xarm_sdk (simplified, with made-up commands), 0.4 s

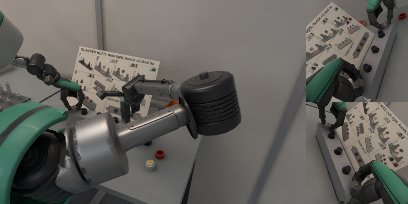R 506 -127 94, 0 -2 -100, 82 57 -1, 16, tips 14 31 124, 24 62 126, 5 61 125, -10 43 56, -22 42 51. L 507 119 94, -1 0 -100, -80 60 0, 16, tips 15 -31 124, 24 -62 126, 6 -61 125, -10 -42 56, -22 -41 51. Base. Camera -136 -461 598, 82 29 -50, 37 -93 5
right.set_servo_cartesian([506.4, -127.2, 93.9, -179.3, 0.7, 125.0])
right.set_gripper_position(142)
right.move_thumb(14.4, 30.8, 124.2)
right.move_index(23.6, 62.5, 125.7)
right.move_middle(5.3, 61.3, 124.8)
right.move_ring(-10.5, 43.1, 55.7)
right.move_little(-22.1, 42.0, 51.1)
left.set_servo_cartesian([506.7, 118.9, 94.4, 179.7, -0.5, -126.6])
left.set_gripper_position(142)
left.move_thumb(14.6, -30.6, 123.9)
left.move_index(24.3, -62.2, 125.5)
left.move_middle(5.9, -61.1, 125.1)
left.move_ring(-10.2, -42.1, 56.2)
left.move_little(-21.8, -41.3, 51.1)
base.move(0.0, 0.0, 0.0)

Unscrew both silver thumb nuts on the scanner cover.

right.set_servo_cartesian([507.8, -128.8, 92.9, -179.1, 0.2, 160.3])
right.set_gripper_position(10)
right.move_thumb(14.2, 51.1, 117.4)
right.move_index(22.5, 50.4, 121.4)
right.move_middle(5.3, 51.4, 121.0)
right.move_ring(-10.7, 43.5, 55.4)
right.move_little(-21.4, 41.2, 50.8)
left.set_servo_cartesian([504.6, 117.5, 93.2, 179.8, -0.3, -90.3])
left.set_gripper_position(11)
left.move_thumb(18.9, -49.5, 117.9)
left.move_index(22.0, -50.2, 121.5)
left.move_middle(5.6, -51.1, 121.0)
left.move_ring(-10.5, -42.1, 56.3)
left.move_little(-21.6, -41.9, 51.2)
base.move(0.0, -0.1, 0.0)
